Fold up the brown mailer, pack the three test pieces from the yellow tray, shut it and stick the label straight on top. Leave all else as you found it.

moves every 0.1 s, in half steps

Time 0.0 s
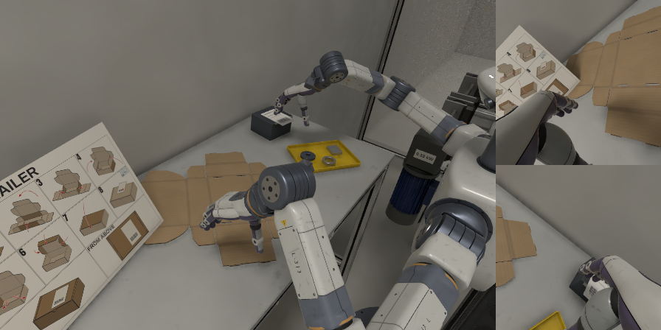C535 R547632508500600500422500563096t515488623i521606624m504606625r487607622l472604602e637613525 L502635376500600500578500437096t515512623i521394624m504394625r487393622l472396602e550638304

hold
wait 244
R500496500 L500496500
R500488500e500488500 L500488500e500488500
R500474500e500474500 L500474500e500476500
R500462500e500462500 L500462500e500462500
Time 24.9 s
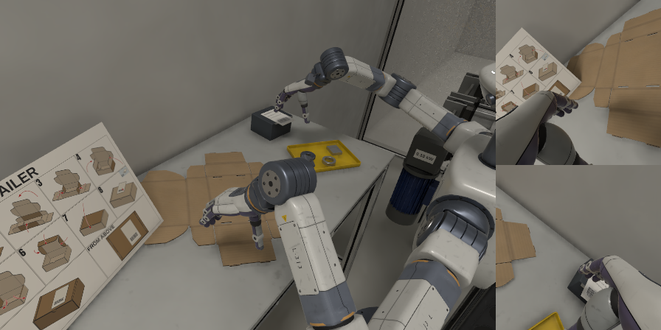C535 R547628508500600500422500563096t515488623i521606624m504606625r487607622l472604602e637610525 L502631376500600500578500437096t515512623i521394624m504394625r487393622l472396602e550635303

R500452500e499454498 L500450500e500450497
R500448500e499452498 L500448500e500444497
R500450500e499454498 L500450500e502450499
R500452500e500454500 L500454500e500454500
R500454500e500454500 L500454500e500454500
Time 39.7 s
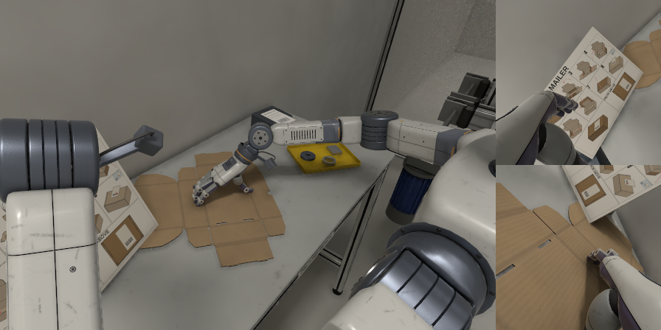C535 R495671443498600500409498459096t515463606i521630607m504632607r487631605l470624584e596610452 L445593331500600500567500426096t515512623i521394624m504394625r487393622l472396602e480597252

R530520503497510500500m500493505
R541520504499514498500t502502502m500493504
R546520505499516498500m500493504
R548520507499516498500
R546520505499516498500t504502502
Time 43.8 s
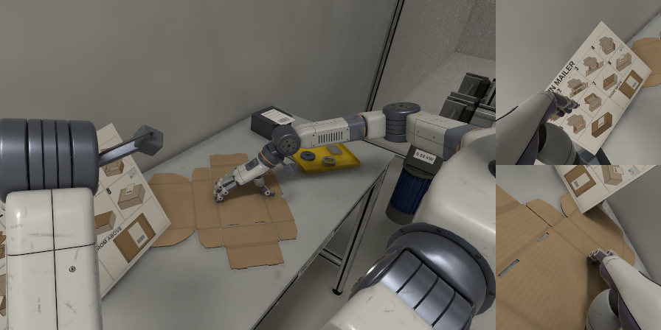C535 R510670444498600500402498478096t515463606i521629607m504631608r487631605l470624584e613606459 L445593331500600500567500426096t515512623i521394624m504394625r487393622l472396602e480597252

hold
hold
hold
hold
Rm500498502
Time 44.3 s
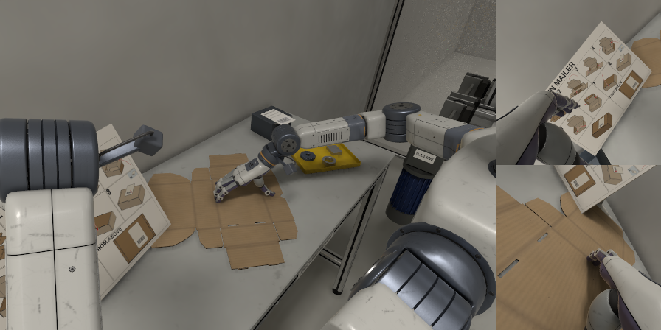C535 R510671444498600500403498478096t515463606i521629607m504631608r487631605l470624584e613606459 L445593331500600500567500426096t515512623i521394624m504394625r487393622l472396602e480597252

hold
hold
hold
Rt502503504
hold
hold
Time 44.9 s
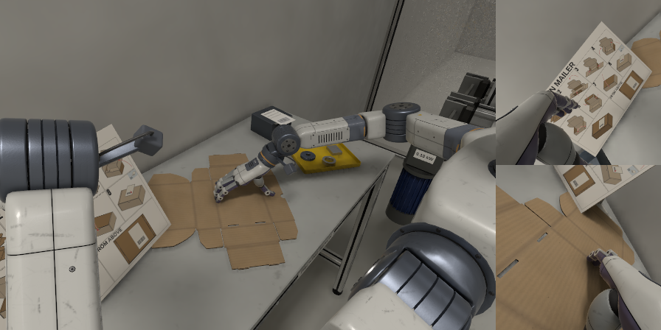C535 R510670444498600500403499478096t515463606i521629607m504631608r487631605l470624584e613606459 L445593331500600500567500426096t515512623i521394624m504394625r487393622l472396602e480596252

hold
hold
hold
Rt502503502m500497501
hold
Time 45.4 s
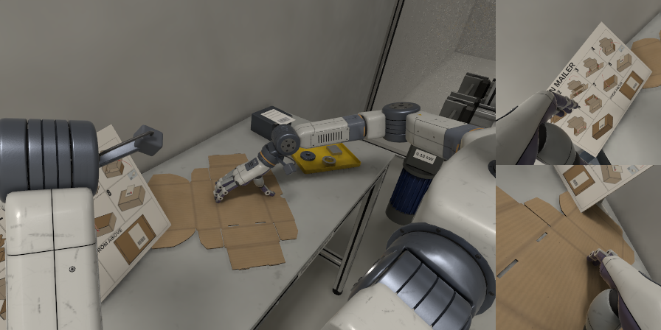C535 R510670444499600500403499478096t515463606i521629607m504631608r487631605l470624584e613606459 L445593331500600500567500426096t515512623i521394624m504394625r487393622l472396602e480597252

hold
Rt501504503
hold
Rm499497503
hold
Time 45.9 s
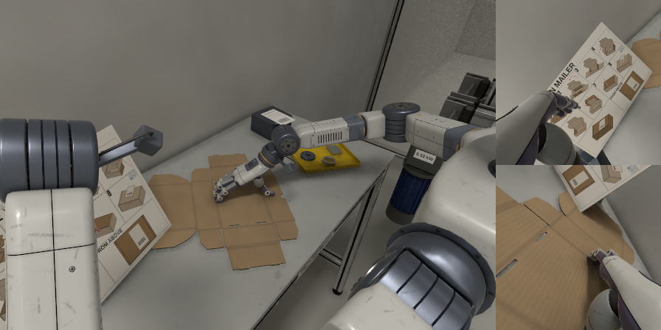C535 R510671444499600500403499478096t515463605i521630607m504631607r487631605l470624584e613606459 L445593331500600500567500426096t515512623i521394624m504394625r487393622l472396602e480597252

hold
hold
hold
Li500499500
Rm500496502 Lt500505498i500493497m500497498r500499500
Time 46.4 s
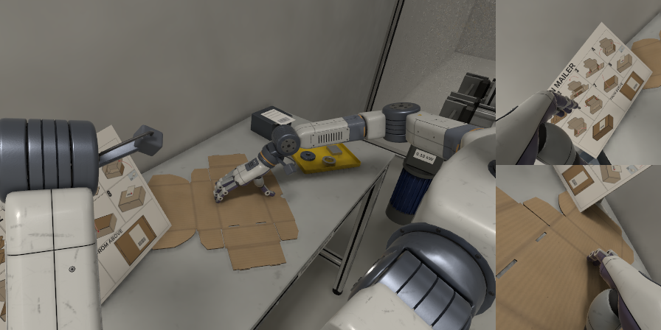C535 R510671444498600500403498478096t515463605i521630607m504631608r487631605l470624584e613606459 L445593331500600500567500426096t515512623i521394624m504394625r487393622l472396602e480596252

Lt500513493i500485492m500489494r500493496l500497498
Lt500519488i500480487m500483489r500487492l499491494
Rm500496503 Lt500519487i500482486m500483488r500484489l498483486
Lt498512489i500489490r500484488l498483484
Lt500506493i500494493m500492493r500490492
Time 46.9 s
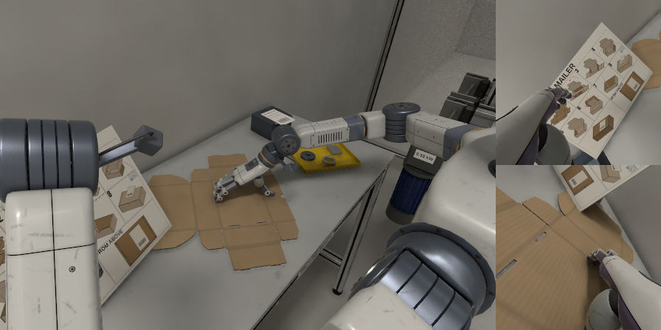C535 R510671444498600500403498478096t515463605i521630607m504631608r487631605l470624584e613606459 L445593331500600500567500426096t515535609i521373610m504374612r487376610l470380590e480596252

Rt500504503 Lt500502497r500493494l499494493
Lr500497497
hold
L498502504
Rt501504504 L498504507500502500500
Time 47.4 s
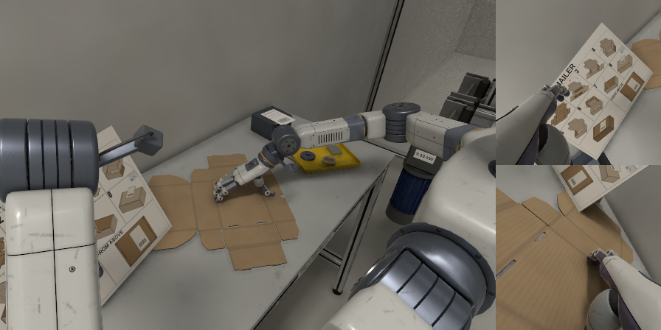C535 R510671444498600500403498478096t515463605i521630607m504631608r487631605l470624584e613607459 L445593331500600500567500426096t515536606i521370607m504370608r487369604l469374583e480596252

L498508511500506500500
L499512516498510501500
L500518520497514500500e496502505
Rm499495503 L499522526497516500500e494504509
L500528533498520501500e494508509
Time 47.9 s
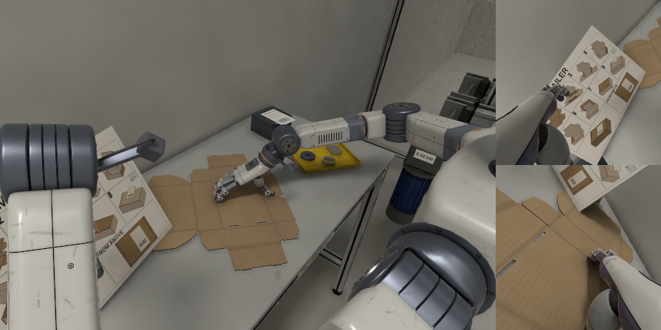C535 R510671444498600500403498478096t515463605i521630607m504631608r487631605l470624584e613606459 L445596335500600499560499420096t515536606i521370607m504370608r487369604l469374583e479597253

L502532536497524502500e494506509
L506536541497528502500e493508510
L505540546500532503500
L509546551500534503500
Rm499495503 L510546553500534503500e491504514
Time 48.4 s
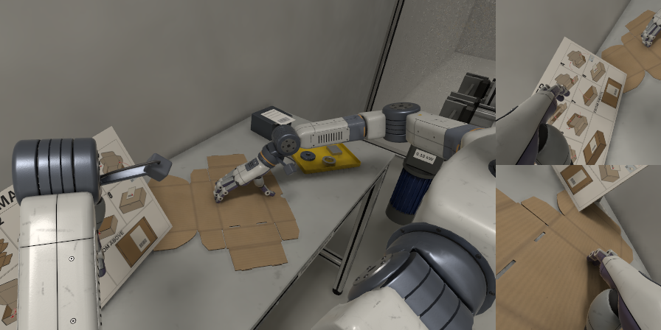C535 R510671444498600500403498478096t515463605i521630607m504631608r487631605l470624584e613606459 L447605344497600498538499407096t515537606i521370607m504370608r487369604l469375583e477598256

L513548553499536506500e491500514
L515552556502538506500e491500514
L518554557502538506500e491502514
L519556556502540506500e489500518
L520556553502540506500e489498518
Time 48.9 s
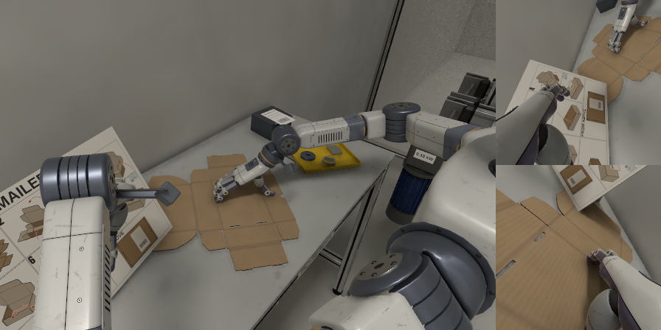C535 R510671444498600500403498478096t515463606i521630607m504631608r487631605l470624584e613606459 L451618358491600500506500400096t515537606i521370607m504370608r487369604l469375583e475599261

L520556550503538508500e489494518
L522556549504536509500e489492518
L523556548504534509500e489492518
Rm499494502 L523556543506534508500e490494517
L521554537506532508500e490492517
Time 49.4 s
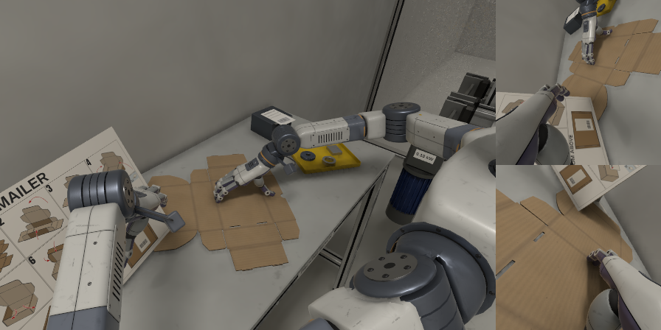C535 R510671444498600500403498478096t515463605i521630607m504631608r487631605l470624584e613606459 L457632370485599507474503403096t515537606i521370607m504370608r487369604l469375583e472598266

Rm499494503 L519554531504530509500e491490514
L516550528504526509500e492494513
L516548525504524509500e492490513
L514546522504522509500e492488513
L510542517503520510500e492486513
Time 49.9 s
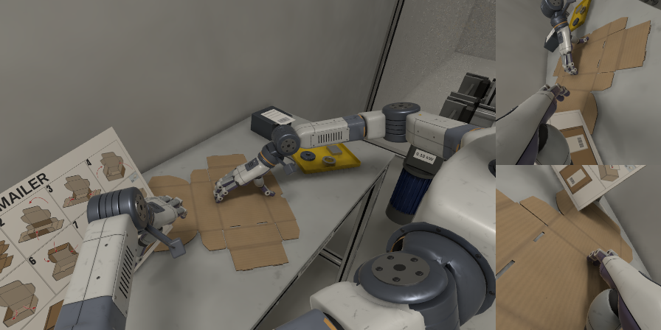C535 R510671444498600500403499478096t515463605i521630607m504631608r487631605l470624584e613606459 L461644376479597515453503412096t515537606i521370607m504370608r487369604l469375583e470595269

L507538512503518510500e494490509
Rm500494504 L506534508503516508500e496492508
L505530506502514506500e496492508
L502526506502510506500e496490508
L501522504502508506500
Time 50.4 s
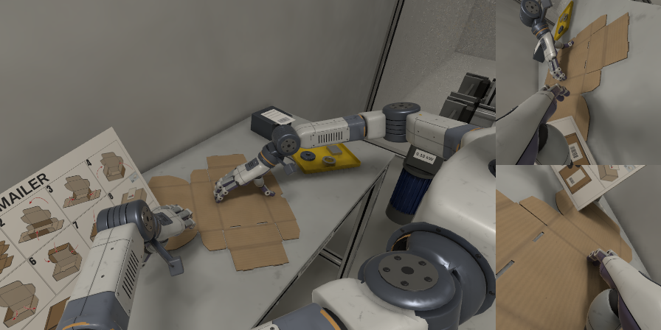C535 R510670444498600500403498478096t515463605i521630607m504630608r487631605l470624584e613606459 L463652378474595520441501419096t515537606i521370607m504370608r487369604l469375583e468593272

Rt500505504 L500516503501506504500
L501512502500504503500
hold
L500504503500502500500
hold
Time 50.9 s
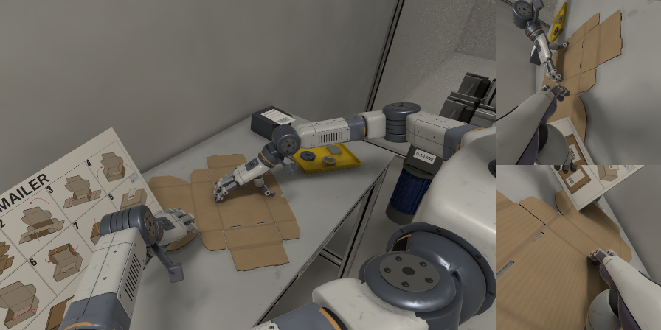C535 R510670444498600500403498478096t515463605i521630607m504630608r487631605l470624584e614606459 L463654378473594521439500421096t515537606i521370607m504370608r487369604l469375583e468593272

hold
hold
hold
hold
Rt501505504 L496504505
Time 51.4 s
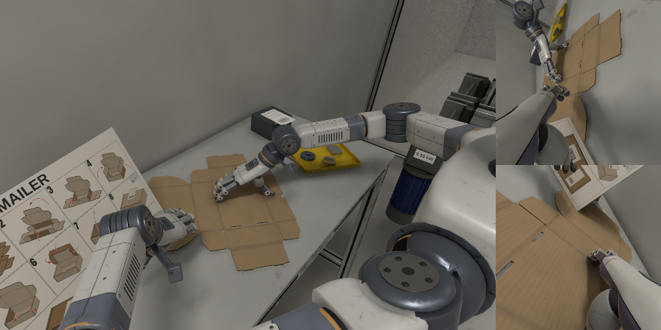C535 R510670444498600500403498478096t515463605i521629607m504630608r487631605l470624584e614607459 L463654378473594521438500421096t515537606i521370607m504370608r487369604l469375583e468593272

hold
hold
hold
hold
R509518508 L480520513
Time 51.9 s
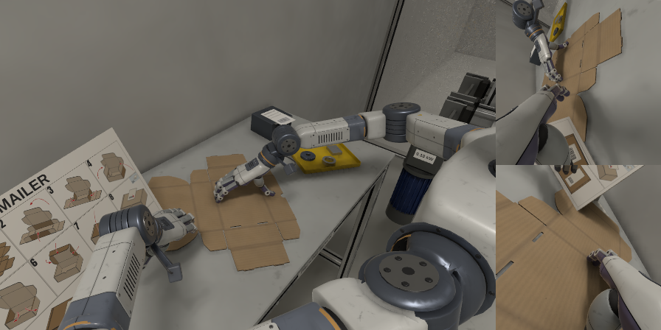C535 R510671444498600500403498478096t515463605i521629607m504630608r487631605l470624584e613607459 L463654379473594521438500421096t515537606i521370607m504370608r487369604l469375583e468593272

R514518515 L461540525e490512533
R517518522m499494503 L450550533e487516545
R518518524 L450548533
R521518524 L459538529
R521518522 L467524523
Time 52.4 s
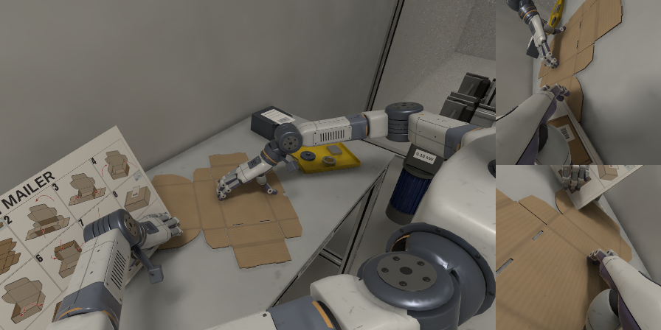C535 R512670447499600500403499478096t517463606i521630607m504632608r487631605l470624584e616606459 L452664385473594521438500421096t516537606i521370607m504370608r487369604l469375583e466597282

R516520518m499492503 L470514517
Rt496504503 L473508518
Rt494504503m502492503 L475508516500500500500
Rt493504503m503492504 L474508515t497500500
Rt492504503i501500500 L471508515t495500500
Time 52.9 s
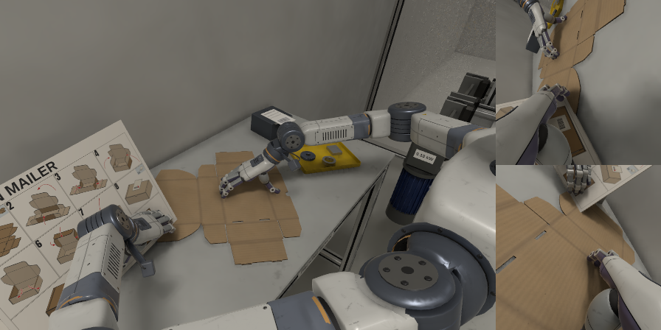C535 R514670449499600500402499480096t520463606i521630607m501631607r487631605l470624584e617606460 L447665389472594520439499421096t519536606i521370607m504370608r487369604l469375583e465599287

Rt491504503m504492504 L468508514t494500500
Rm505492504 L470510513t493501499
Rt490505503 L471510512t493501499
Rt490505503m506492505 L479508508t493501499
Rt490505503m507491505 Lt493501499
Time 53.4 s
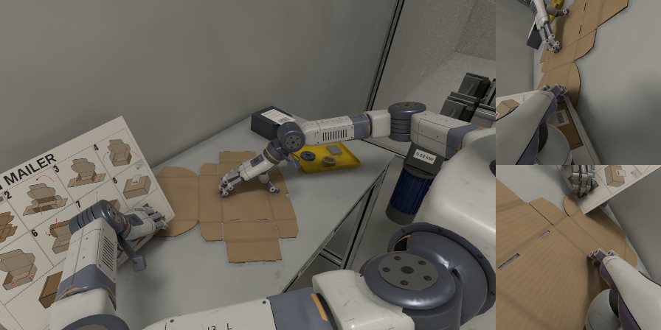C535 R514670450499600500402499481096t516463605i521630607m500631607r487631605l470624584e617606460 L442666392472594520439499420096t517536606i521370607m504370608r488368603l469375583e464600291

Rt491505503 Lt493501499
Rm508490505 Lr499502502
Lt492500499r499503502
R512518496m509490505 Lt491500499
R522518486i499500500 Lr499503502
R532518479m508489505 Lt493500499
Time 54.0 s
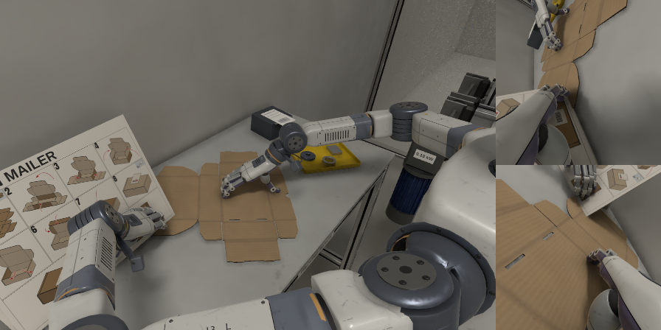C535 R515670448498600500402498480096t510465607i521630607m507629609r487631605l470624584e619606460 L442666392472594521439499421096t512536606i521370607m504370608r488369604l469375583e464601291

R535520476m504490504
R536522475t500501501m503492503 Lt498500500
R538522474t504500501m503494503 Lt502500500
R540522473t506499501m502495503 Lt505500501
R540522473t508498500m502496502e527498502 Lt506500500
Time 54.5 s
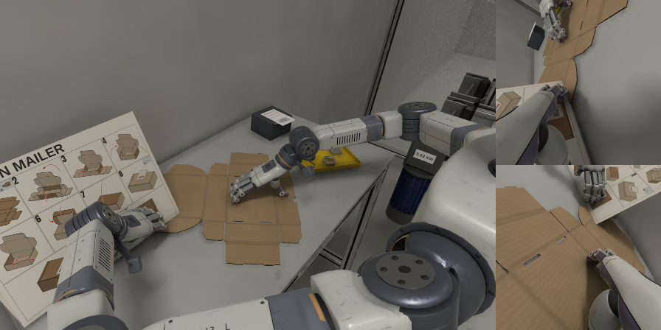C535 R522670442497600501402497478096t507466607i521630607m508626609r487631605l470624584e625606461 L441666392473594521438500421096t512536606i521370607m504370608r488369604l469375583e464601291

R537522472t509498500m501497502e526500501 Lr498502501
R537522472t510498500m501498502 Lt503500500
R530522477t509499500m500499502
Rt509499500m500499502
R512520496m499499502
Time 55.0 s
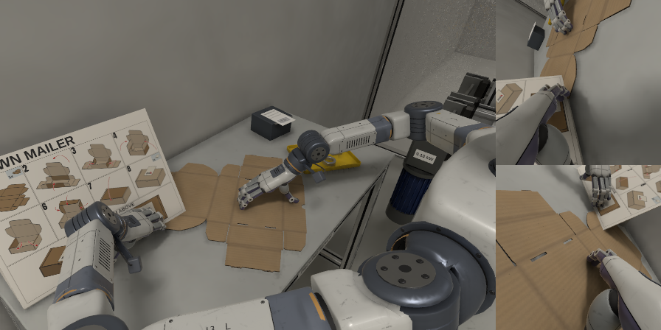C535 R527670437497600501402497478096t514464606i521630607m507628609r487631605l470624584e630605461 L441666392473594521438500421096t515536606i521370607m504370608r487370605l469375583e464601291

Rm498499502
Rt506500500m498499502 Lr500500501
Rm498499502
Rm498499502
Rm498499502
hold
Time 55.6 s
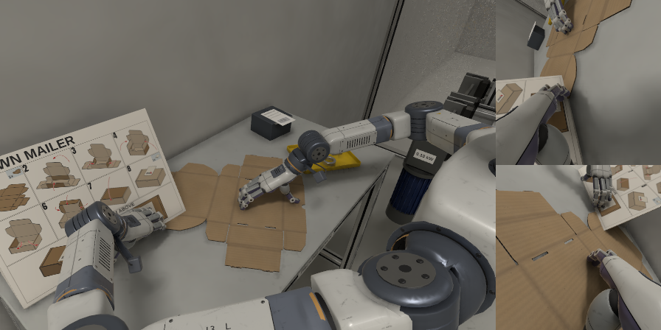C535 R528670437497600500403497477096t516463605i521630607m505629609r487631605l470624584e630605461 L441666392473594521438500421096t515536606i521370607m504370608r487370605l469375583e464601291

Rm498500501 Lr500499499
Rt504501501m498500501
Rm497500501
hold
Lt500498502i500502502m500502502r501503502l501502503
Rt502502501m499496502 L511500492t500491508i500511509m500511509r501511509l503509510
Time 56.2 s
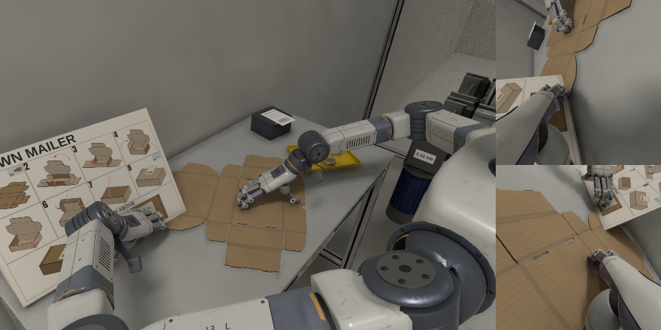C535 R528671437498600500403498477096t517463605i521630607m503633607r487631605l470624584e630605461 L441666392473594521439500421096t515536606i521371607m504370608r487370605l469375583e464601291

Rm500495503 L528496477i500502502m500501501r500506505l502505505
Rt500502501 L544494495500500497500t500501499i500500501m500501500r500501501l500501501
Rm500494503 L554494535502502496500t500500501i500504504m500504504r500503503l500503503e496496515
Rt500502501m501494503 L557498569504504495500i500505504m500504504l501501502e492500546
Rt500502501m501494503 L556498581505504496500i500506504m500505504l501502503
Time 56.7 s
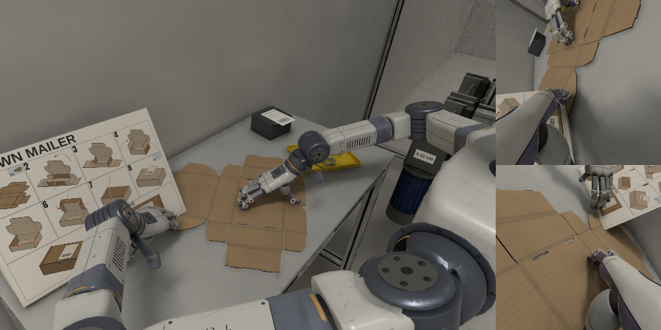C535 R528671437498600500403498478096t517462605i521630607m503632607r487631605l470624584e630606461 L452665396475594523438502422096t515530612i521378615m504378616r488378613l471382591e464600291

Rt499502502m501494504 L557498582505504496500t500497502m500503502r500502501l501502502
Rm501493504 L557498579505504496500t500497502
L545500573504504495500t500497502i500501501l500501501
Rt499502501m501493504 L528504564t500490505i500508504m500504502
L505512549502502499500t500502499i500501501m500500499
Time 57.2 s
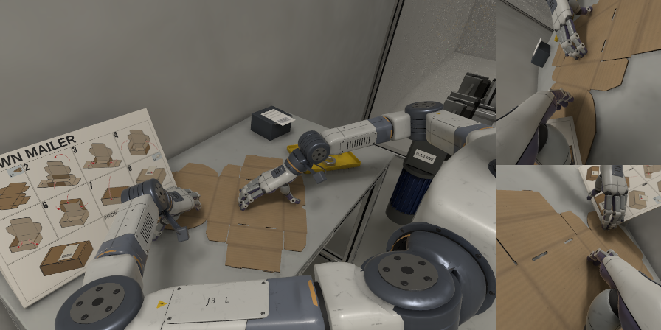C535 R528671437498600500402498478096t516463605i521630607m504631607r487631605l470624584e630606461 L464665414479594526435507424096t515524616i521383617m504381618r488380614l472384593e464603306

Rt498502502 L487516535t500501499i500499499m500499499e504508535
L480516523i500496498m500498499
L482516516
Rm500493504 L490514510
hold
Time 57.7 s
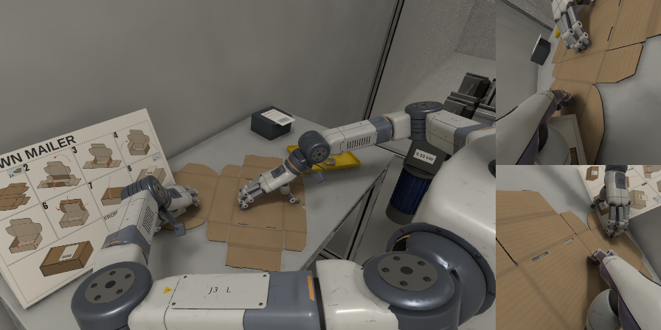C535 R528670437498600500402498478096t514463605i521630607m504631608r487631605l470624584e630606461 L462668420479594527435507424096t516526615i521381616m504380617r488380614l472384593e465605312

hold
Lt498500500
Lt498498501i500503502m500502502r500503502l500503502
R504518502m500493505 Lt498489507i500513508m500512508r500513508l500512509
Rt500502502 L497504500t498488507m500512507
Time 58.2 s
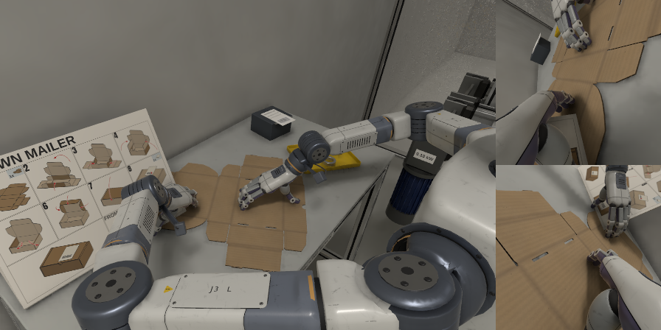C535 R528670437497600500402498478096t514463605i521630607m504631608r487631605l470624584e630606461 L462667420478594527435507424096t517525617i521385620m504387622r488388619l472391599e465605313

L496504498502500499500i500515507m500513505r500513505l500511507
L494506499t498485506i500518504m500513501r500513501l500498499
Rt501502501 L494506499500500497500t499480506m500511501r500512500
L493506498500500497500m500513500r500512500
Rt501502502 L496508498i501510501m500506500r500505500
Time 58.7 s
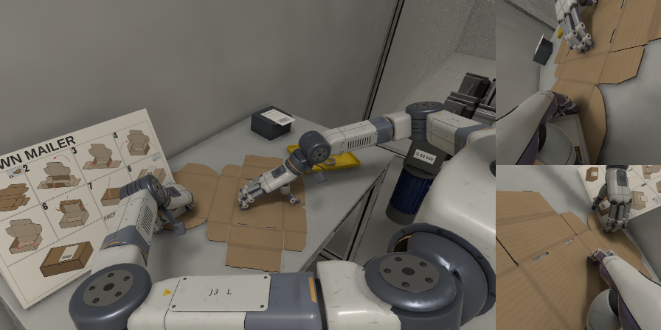C535 R528670437497600500402497478096t514463605i521630607m503631608r487631605l470624584e630606461 L462666419479594528436508424096t516514622i520401624m504404625r488406621l472390598e465604311

Lt498488503i501509501m500501500r500501500
Rt502502502 L496508498500500497500i501509501r500499500
Rm501492504 Lt499499500i501505501m500502500r500501500l500504503
L496508498t499482503i500513502m500507500r500503500l500505503
Rm501492503 L496506498502500499500t500464503i500521501m500512500r500505501l500505504
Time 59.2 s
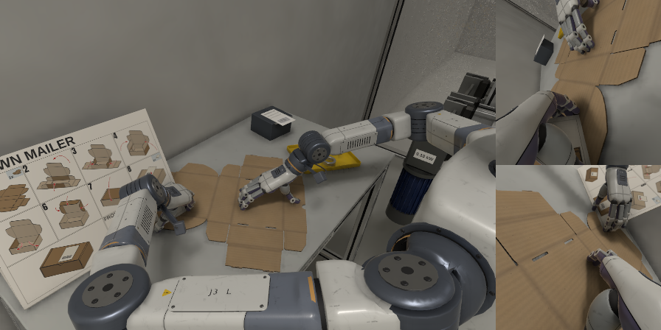C535 R528670437497600500403497478096t515463605i521630607m504631608r487631605l470624584e630606461 L462665419480594528436509424087t516509623i520408626m504404625r488406621l472394601e465604311

Lt501454501i500526500m500514499r500507501
L492508496503500498500i500520499m500514499
L492508496t500455500i501523497m500521498l499504502
L490508493
L490510493504498495500t500456496i501507498m500526496l499504503
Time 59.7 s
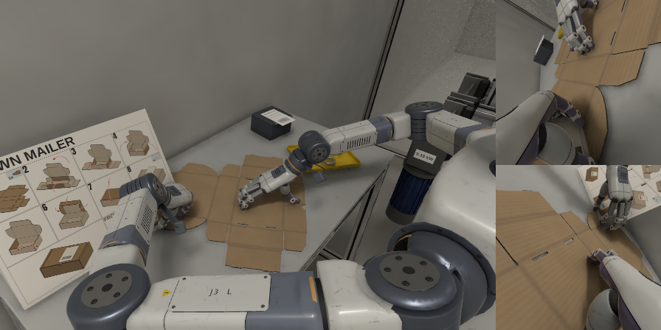C535 R528670437497600500403498478096t515463605i521630607m504630608r487631605l470624584e630606461 L462665418479594527436507424066t517500626i521435623m504403626r487404622l473396602e464603310

L487510492t501459496i500503499m501522497r501504500
Rm500492504 L486508491t501461497i500501500m501522498l499503502
L486508491508498494500t501463497i500501500l499501501
Rt500503502 L484508489510496493500t500466497i500499500r501506501
Rm499492505 L484508489t500468498i500498500m500524498r501506501
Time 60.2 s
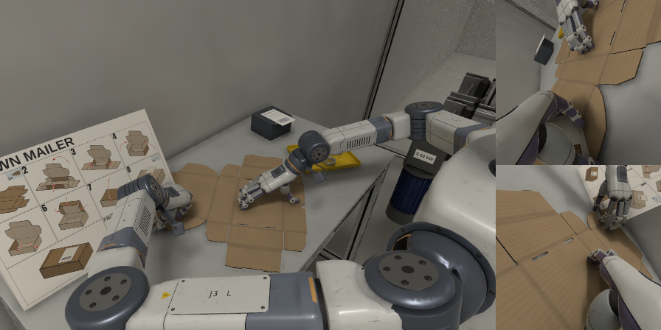C535 R528670437498600500403498478096t515463605i521630607m505630608r487631605l470624584e630606461 L461665417479594527436508423064t516497626i521435623m504400626r487399621l473393601e464604309

Lt500470498r501506501
L485508494r501505501
Rt501501501 Lt500469498
hold
Lt500471499
Rt501500500
Rm499493504
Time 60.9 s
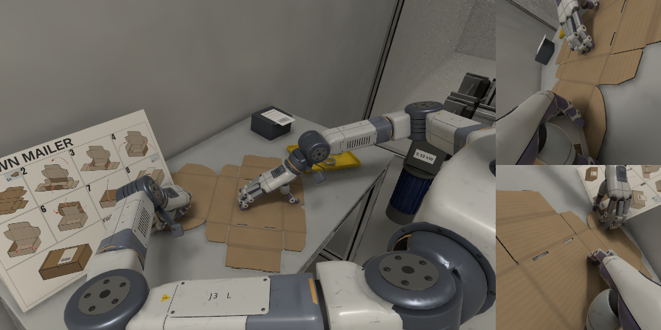C535 R528670437497600500403497478096t514464605i521630607m504630608r487631605l470624584e630606461 L461664417480594528436509423065t516497626i521434623m504400626r487398621l474393601e464604308

Lt501463496i500503499m500527497l498504503
L489512498t501459495i500505499m500528497r500507501
Rt501500500 L490512500t501459495
Lt502459494
Rt502499500 Lt502464492i500502499m499524497r501507501
Rm500493503
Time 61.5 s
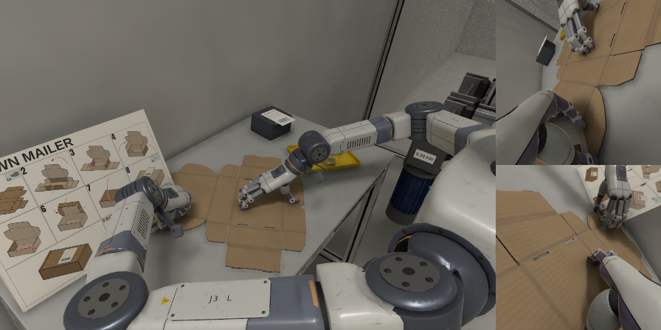C535 R528670437497600500403497477096t514464605i521630607m503630609r487631605l470624584e630606461 L461664416480594529436510424052t516489626i521439622m506405625r487397621l473394601e464604308

L490516503
hold
hold
Rt503500500
hold
hold
Rm501494504
hold
hold
Rt502500500
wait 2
Rm500494503 Lt502466494i500498501m498519498r501506501l499502501
L491514504t500491501i500477503m498505498r501495497l499497498
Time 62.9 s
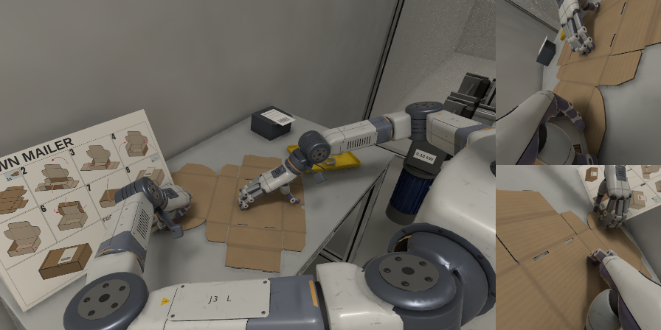C535 R528670437497600500403497478096t515463605i521630607m504630608r487631605l470624584e630606461 L461664416480594529436510424053t515490626i521438622m506404625r487396621l473394601e464604308

Lt501525495i500446495m498483492r500480489l498488491
L492512506t504546482i500438486m498471487r500476486l497482483
Rm501494503 L495512506t500547479i500458485m498465483r500482489
Lt497535477i500480488m499480489r500490492
Lt497509491m500492495
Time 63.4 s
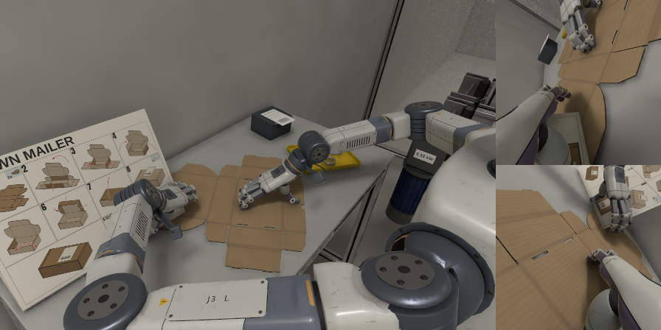C535 R528670437497600500403497478096t516462605i521630607m505630608r487631605l470624584e631606461 L460665417481594530438512423096t515537606i521372608m504370608r487371606l470376584e465605308

L503498500t499501499
Rt500501500 L511496492
Rm499494504 L518492481t500499501
Rt499501500 L522490473
L518492471
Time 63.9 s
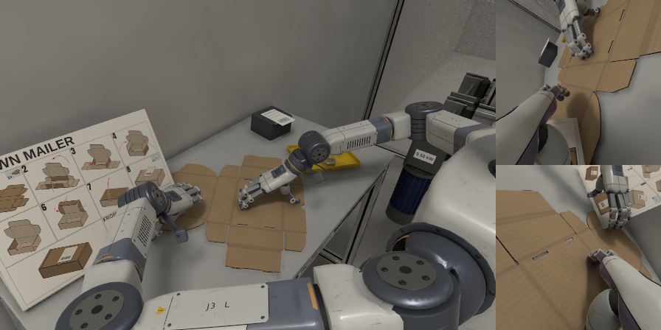C535 R528670437497600500403497478096t515463605i521630607m504630608r487631605l470624584e631606461 L464663413481593530438513423096t515536606i521370607m504369608r487369604l469375584e464604304

L502500473500502503500e498488474
L484506475499506506500
L474508475498508507500
R504514502 L471508475496508508500
R504498502m500495503 L471510475496506508500
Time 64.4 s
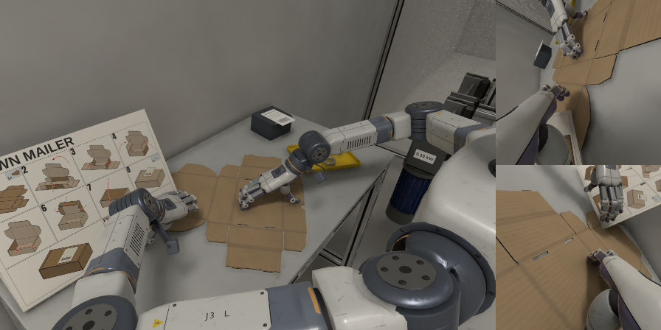C535 R528670437497600500403497478096t514463605i521630607m504630608r487631605l470624584e631606461 L460664406478593530433508426096t515536606i521370607m504369608r487369604l469375584e464603298

R502478506 L471510475496506508500
R498470524499504496500t501500500m500496503 L472508473496506508500
R494470545501508494500t501499500m500502499 L474506472497508510500
R493480568500514493500m500504497 L474506472499508508500
R491490582500516493500m500504497 L474508475498506507500
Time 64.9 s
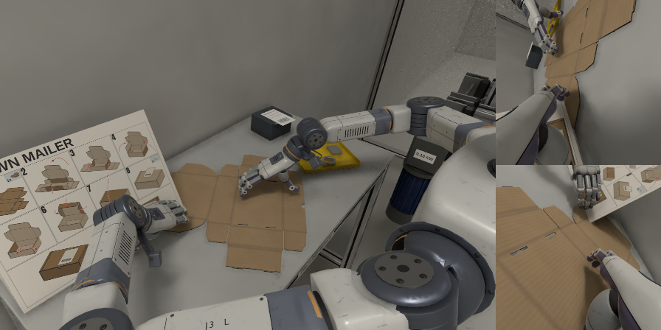C535 R527665447502600500401502484096t515463606i521630607m504628609r487631605l470624584e631602462 L453666399473592530429501430096t515536606i521370607m504369608r487369604l469375584e464603294

R490496590500516490500e487484502 L482508486
R490496590501516492500 L490506497
R490494590501516492500t500501501m500501500 L495504504
R490496590501516492500 L495504504
R492496592501518492500 L496504505
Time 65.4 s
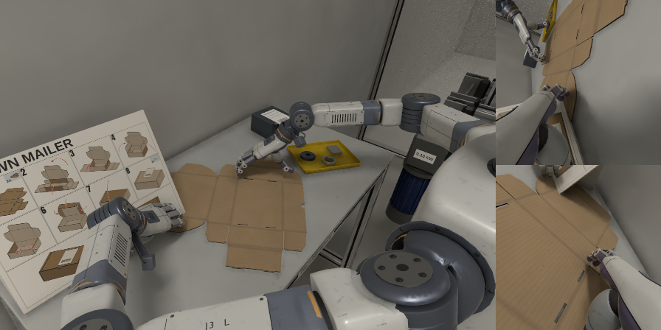C535 R525663470509600499400509498096t515464606i521630607m504631608r487631605l470624584e626600462 L450667399472592529428500430096t515536606i521370607m504369608r487369604l469375584e465603294

R490496590501518492500 L495504506
R490496590501516492500 L492502509
R491500582501514492500 L490502510
R495516554501510494500e471498495 L488500511
R501534522 L488500511e498496514
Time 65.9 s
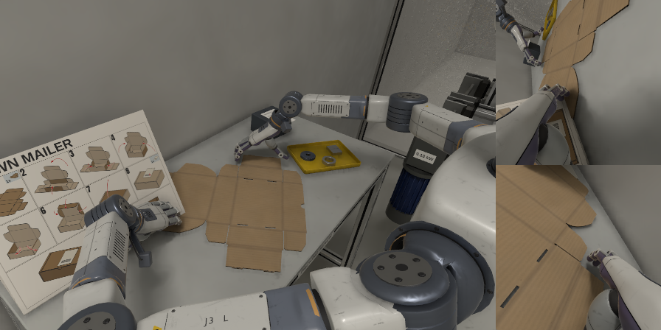C535 R524665488515599497402516510096t515464606i521630607m504631608r487631605l470624584e616600461 L448668401472592529428500430096t515536606i521370607m504369608r487369604l469375584e464604296

R504536502 L488500511
R504530499 L490500510
R503520498 L492500506
hold
hold
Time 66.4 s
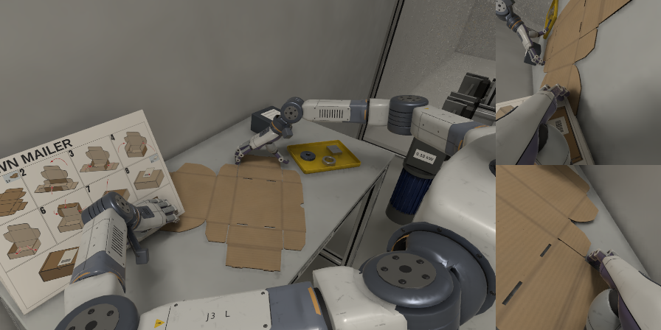C535 R524668488513599498401513511096t515464606i521630607m503631607r487631605l470624584e617601461 L447667402472591529428500431096t515536606i521370607m504369608r488369604l469375584e464604299

Rm501498502 Lr499500501
Rm501498503
hold
Lr499501501
R505514496500500493500
R510514493500502493500m501498503
